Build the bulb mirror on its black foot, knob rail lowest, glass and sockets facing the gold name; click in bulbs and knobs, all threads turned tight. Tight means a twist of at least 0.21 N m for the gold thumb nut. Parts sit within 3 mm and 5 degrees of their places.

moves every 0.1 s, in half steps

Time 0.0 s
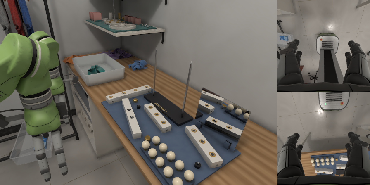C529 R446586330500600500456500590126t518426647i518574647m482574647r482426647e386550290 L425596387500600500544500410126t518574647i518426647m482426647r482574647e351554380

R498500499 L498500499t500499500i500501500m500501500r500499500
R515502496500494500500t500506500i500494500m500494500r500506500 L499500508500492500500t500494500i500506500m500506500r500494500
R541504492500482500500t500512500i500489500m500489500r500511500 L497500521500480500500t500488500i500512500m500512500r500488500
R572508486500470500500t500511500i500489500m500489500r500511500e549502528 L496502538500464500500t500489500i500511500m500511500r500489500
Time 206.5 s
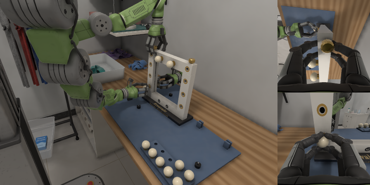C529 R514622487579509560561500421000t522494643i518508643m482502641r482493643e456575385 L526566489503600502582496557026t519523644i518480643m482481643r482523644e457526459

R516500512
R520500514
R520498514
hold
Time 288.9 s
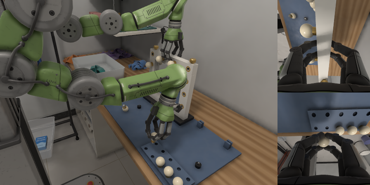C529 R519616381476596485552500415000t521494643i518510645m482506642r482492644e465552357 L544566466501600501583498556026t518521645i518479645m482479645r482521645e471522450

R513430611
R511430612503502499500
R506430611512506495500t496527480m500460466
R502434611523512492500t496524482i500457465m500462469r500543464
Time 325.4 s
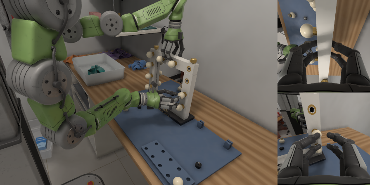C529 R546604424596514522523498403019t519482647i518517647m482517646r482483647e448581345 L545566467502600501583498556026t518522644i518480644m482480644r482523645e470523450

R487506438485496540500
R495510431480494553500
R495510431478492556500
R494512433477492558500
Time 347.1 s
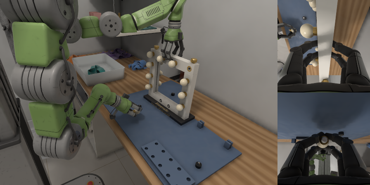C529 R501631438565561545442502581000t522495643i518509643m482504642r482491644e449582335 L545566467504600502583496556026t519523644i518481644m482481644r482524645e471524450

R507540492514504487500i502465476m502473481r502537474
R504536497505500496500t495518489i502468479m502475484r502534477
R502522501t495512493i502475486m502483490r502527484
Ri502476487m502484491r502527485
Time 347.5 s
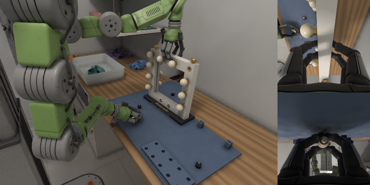C529 R502638437569554548443500582000t522495643i518509643m482504642r482490644e449582334 L545566467504600502583496556026t519523644i518481644m482481644r482523645e471524450

Ri502476486m502484490r502527484
Ri502475486m503484490r502527484
Rt498509495i502481491m502488493r502521489
Rt499503498i501493497m501495498r501508497
Rt500499500i500500501m500501500r500499500
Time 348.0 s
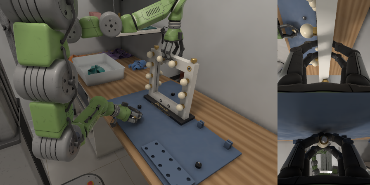C529 R501638437569555548443500582000t521495643i518510643m482504643r482490644e449582334 L545566467504600502583496556026t519523644i518481644m482481644r482523645e471524450

Rt500498500i500501500
Rt500497500i500501500m500502500r500499500
Rt499497500i500502500m500503500r500499500
Rt499492501i500506501m500510501r500494500
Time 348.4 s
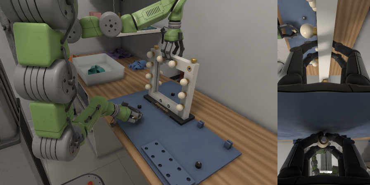C529 R501638437569555548443500582004t523492643i518512644m482506643r482487645e449582334 L545566467504600502583496556026t519523644i518481644m482481644r482524645e471524450

Rt497482503i500515502m500520503r500486501
Rt497478503i500520502m500524503r500482501
Rt497482502i500513502m500517502r500487501
Rt498495501i500503501m500506501r500496501
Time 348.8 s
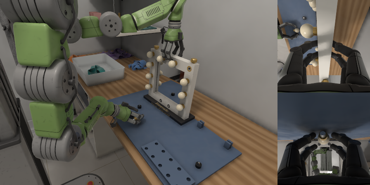C529 R501638437569555548443500582044t519470646i518530646m482529646r482471646e449582334 L545566467504600502583496556026t519523644i518481644m482481644r482523645e471524450

Rt499502501m500499501r500501501
Rm500498500
hold
Rm500499500
hold
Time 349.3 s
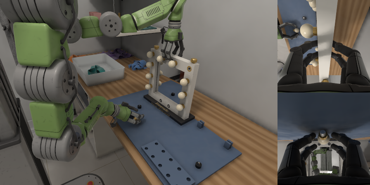C529 R501638437569555548443500582040t518472647i518528647m482528647r482472647e449582334 L545566467504600502583496556026t519523644i518481644m482481644r482523645e471524450

R502498501499500502500
R503484502492500509500
R505468503486502522500
R505466503476502535500
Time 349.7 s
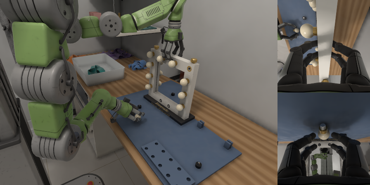C529 R502634437563565543444500583040t518472647i518528647m482528647r482472647e448582335 L545566467504600502583496556026t519523644i518481644m482481644r482524645e471524450

R505474503468500544500
R505480507465500549500
R505482507463500553500
R506484506462500555500
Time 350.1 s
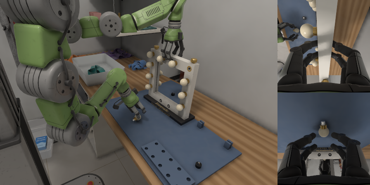C529 R501630437533591523443500582040t518472647i518528647m482528647r482472647e451583349 L545566467504600502583496556026t519523644i518481644m482481644r482523645e471524450

R508488507462500555500
R508492507461500554500
R508498507461502554500
R509500505462502552500
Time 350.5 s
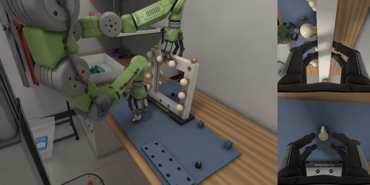C529 R501629437495600496443500582040t518472647i518528647m482528647r482472647e463578372 L545566467504600502583496556026t519523644i518481644m482481644r482523645e471525450

R509500505465502549500
R507500504473500540500
R505500503480500528500
R502502501490500513500
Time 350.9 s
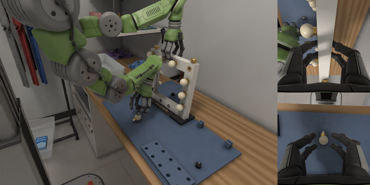C529 R502629437470593479443500582040t518472647i518528647m482528647r482472647e476569387 L545566467504600502583496556026t519523644i518481644m482481644r482523645e471524450

hold
R501502498500500500500
hold
hold
R505516503498498503500t500502500i500499500m500498500r500502500
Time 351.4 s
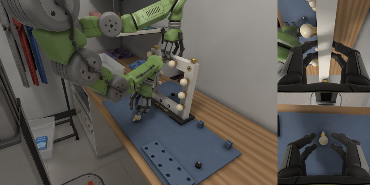C529 R501629437469593479443500582040t518472647i518528647m482528647r482472647e477568388 L545566467504600502583496556026t519523644i518481644m482481644r482523645e471524450

R509530505495494504500t500512497i500484496m500484496r500516496
R507538504495494504500t500503500i500498500m500498500r500502500
R503540504t500510497i500486496m500485496r500515496
R502534501t500496501i500505502m500506502r500495502
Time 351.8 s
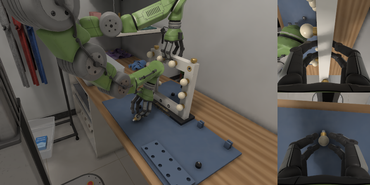C529 R502636438467591475440501580024t518479646i518519645m482519645r482481645e480567391 L545566467504600502583496556026t519523644i518481644m482481644r482523645e471524450

R502524501
R502514501i500508502r500491502
R502504501r500496500
Rm500501500
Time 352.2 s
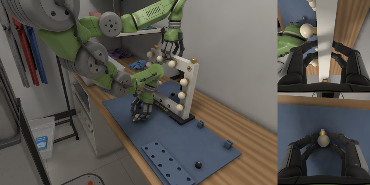C529 R503639438468591475440501580033t518475646i518524647m482525647r482475647e480566392 L545566467504600502583496556026t519523644i518481644m482481644r482523645e471524450

Rt500502500i500497500m500496500r500503500
Rt500508500i500491500m500491500r500509500
Rt500512500i500488500m500487500r500512500
Rt500503500i500498500m500498499r500502500
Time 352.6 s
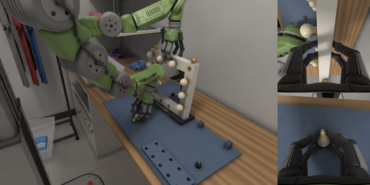C529 R502639438468591475440501580018t518483647i518517647m482517647r482482647e480567392 L545566467504600502583496556026t519523644i518481644m482481644r482523645e471524450

Rt500511496i500483494m500482493r500517494
Rt500525487i500464479m500463478r500536479
Rt500534478i500454466m500453465r500546465
Rt499532479i500457467m500458467r500544467
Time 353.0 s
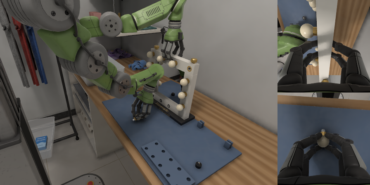C529 R502639438468591475440501580003t520491644i518510644m482507643r482489644e480567392 L545566467504600502583496556026t519523644i518481644m482481644r482523645e471524450

Rt498530480i500457466m500459468r500543467
Ri500457465m500459467r500544466
Rt498531479i500456464m500459466r500545465
hold
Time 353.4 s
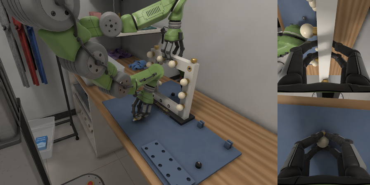C529 R503639438468591475440501580000t523497641i518508644m482501641r482492643e480567392 L545566467504600502583496556026t519523644i518481644m482481644r482523645e471524450

Rt495523483i500458465m500465470r500542467
R500498500t495516490i500461472m500469477r500540472
R492478493502498501500t495511494i500467479m500475484r500534479
R488460489504494500500t495507497i500473485m500481489r500528485
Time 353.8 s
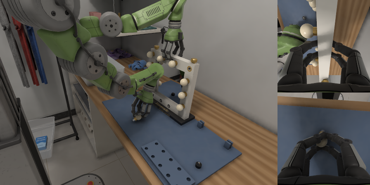C529 R502637437468591475440500580000t523501640i518508644m482500641r482490645e479568390 L545566467504600502583496556026t519523644i518481644m482481644r482523645e471524450

R500456488513476498500t495504499i500478489m500486493r500524489
R517458491522458498500t495501500i500483492m500492496r500518492
R525460491527448497500t495499501i500487495m500495498r500514494
R527460492528446495500t495497502i500491497m500498500r500512496
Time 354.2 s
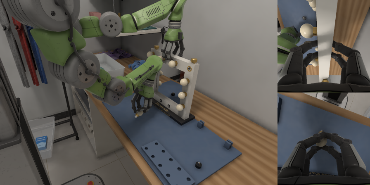C529 R504628435475595482421491560000t523499642i518509645m482500642r482489646e475570384 L545566467504600502583496556026t519523644i518481644m482481644r482523645e471524450

R527458492526444494500t495496503i500493498m500500501r500509497
R529458493525442491500t495495502i500495498m500502501r500508497
R529460493524442490500t495496502i500495498m500502501r500508497
R529460493522442489500t495493503i500499499m500506502r500506498
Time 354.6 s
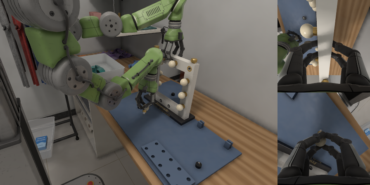C529 R510619434487599493403488520000t523498643i518509646m482502644r482487647e473570378 L545566467504600502583496556026t519523644i518481644m482481644r482523645e471524450

R529458493519442486500m500506502r500505498
R529458493519440483500i500500499m500505501
R527460492515440481500m500503501r500507498
R527460492514442480500t496493503r500507498
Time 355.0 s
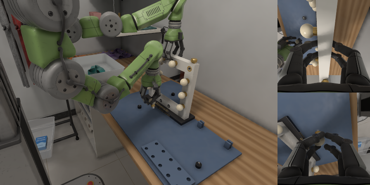C529 R517609432500600505403501475000t522497644i518510646m482508646r482483648e470570373 L545566467504600502583496556026t519523644i518481644m482481644r482523645e471524450

R529460493512442479500m500502500
R529458493509442475500
R529458493508442474500t496494502m500501500
R529460493506444473500i500500501
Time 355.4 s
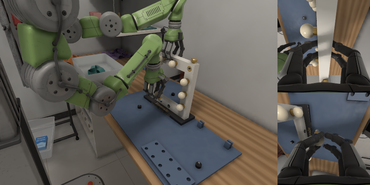C529 R523600431513598515425520437000t523495644i518510646m482510646r482482649e468570369 L545566467504600502583496556026t519523644i518481644m482481644r482524645e471524450

R529460493502444471500
R529460493502446469500
R529460493500446468500
R529460493496446466500
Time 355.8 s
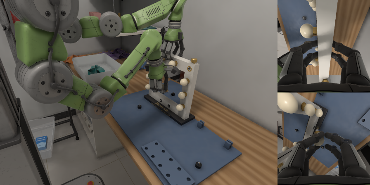C529 R530591430526593525463534413000t523495644i518510647m482510646r482482649e466570366 L545566467504600502583496556026t519523644i518481644m482481644r482524645e471524450

R529460493493448464500
R528460495491450463500
R529460493489450462500
R529460493488452461500
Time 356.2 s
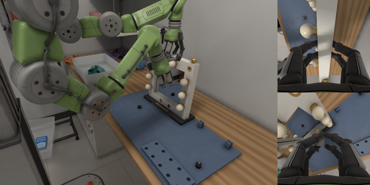C529 R536582428540586532508532406000t523495644i518510647m482510646r482482649e465570363 L545566467504600502583496556026t519523644i518481644m482481644r482523645e471524450

R529460493486454460500
R528460495484454459500
R528462495483456461500
R530464496482462462500
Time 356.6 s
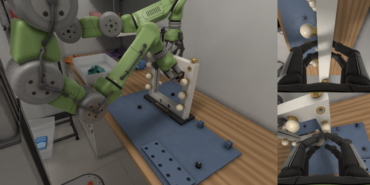C529 R542572427552576539547512413000t523495644i518510647m482510646r482482649e463570361 L545566467504600502583496556026t519523644i518481644m482481644r482524645e471524450

R533476507488474473500
R534488517494486485500
R524496514
R510500506
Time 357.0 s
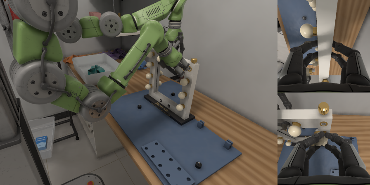C529 R549568429557571542559500419000t523495644i518510647m482510646r482482649e466569363 L545566467504600502583496556026t519523644i518481644m482481644r482523645e471524450

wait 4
R501502503
hold
R501502503
R501502503
hold
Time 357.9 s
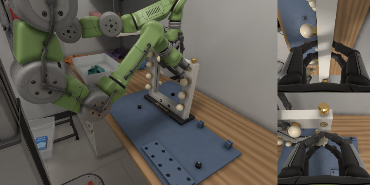C529 R549569429557571542559501419000t523495644i518510647m482510646r482482649e466569363 L545566467504600502583496556026t519523644i518481644m482481644r482523645e471524450

hold
R503502499502506497500
R505502496505510491500
R508502493507516488500
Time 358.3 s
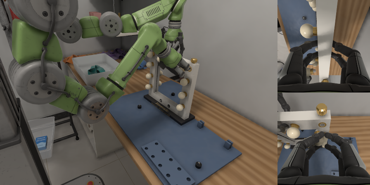C529 R549569428562567540555500416000t523495644i518510647m482510646r482482649e464570362 L545566467504600502583496556026t519523644i518481644m482481644r482524645e471524450

R508502493508520486500
R507502495508518486500
R505504496506512490500
R504502497503506495500
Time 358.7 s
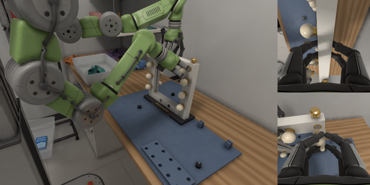C529 R551569427572560536545500411000t523495644i518510647m482510646r482482649e460573359 L545566467504600502583496556026t519523644i518481644m482481644r482524645e471524450

hold
hold
hold
R510500506
R520500509
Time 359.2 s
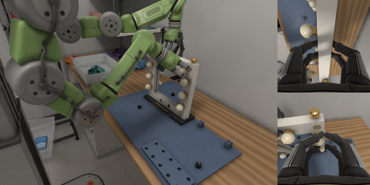C529 R552569427572559536544500410000t523495644i518510647m482510646r482482649e460573359 L545566467504600502583496556026t519523644i518481644m482481644r482524645e471524450

R521500512
R516502512
R509500508501500498500
hold
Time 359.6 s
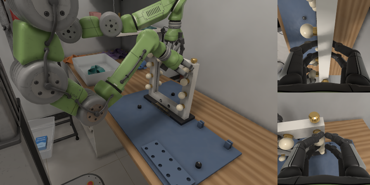C529 R555569429572559536544500410000t523495644i518510647m482510646r482482649e463572361 L545566467504600502583496556026t519523644i518481644m482481644r482523645e471524450

hold
R507500504
R513500510
R516500512
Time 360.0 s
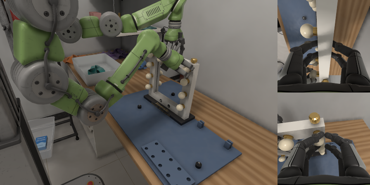C529 R555569429572559536545500410000t522495644i518510647m482510646r482482649e463572362 L545566467504600502583496556026t519523644i518481644m482481644r482524645e471524450

R521500512
R524500514
R526500515
R525500512
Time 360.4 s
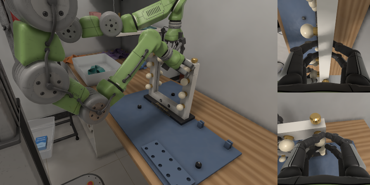C529 R557569431572560537545500411000t522498642i518511647m482510646r482485647e465572363 L546566467504600502583495556026t519524645i518482644m482482644r482524645e471524450

Re516504516
hold
hold
R511500501
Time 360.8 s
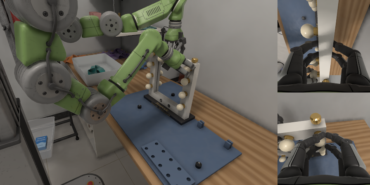C529 R557569431571560537546500411000t522498642i518511647m482510646r482485647e465572364 L546566467504600502583495556026t519525645i518482643m482483644r482525645e471524450

R501500494
R492500489
R486500488
R478500486
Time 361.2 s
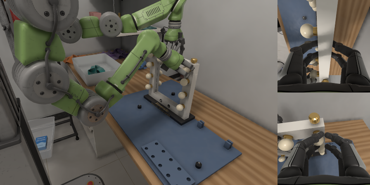C529 R555569429573559536544500410001t523494645i518510647m482510646r482480649e463573362 L545566467504600502582496556026t519523644i518481644m482481644r482524645e470525450

R470502483
R479504488
Rt498495502i500501500m500502501r500500499
R501502503t499496501r500499500
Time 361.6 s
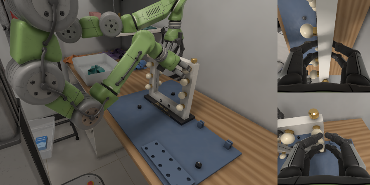C529 R551568426573558536544500410003t519491646i518510647m482510646r482490646e460574359 L545566467504600502583496556026t519523644i518481644m482481644r482524645e471524450

hold
Rt500495502i500501500
L502502501500500500500
Rt500495502
R501500503t500494502
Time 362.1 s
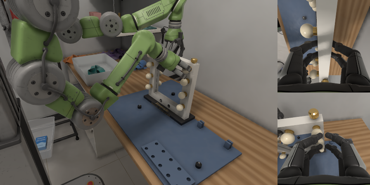C529 R551568426573559536544500410005t518491646i518511647m482511647r482489646e460574359 L545566467504600502582496557026t519523644i518481644m482481644r482523645e471524450

hold
Rt500493503
R499502502t500492503i500501500m500501500r500499500
R487504495t500485502i500507500m500507500r500493500 L499508502
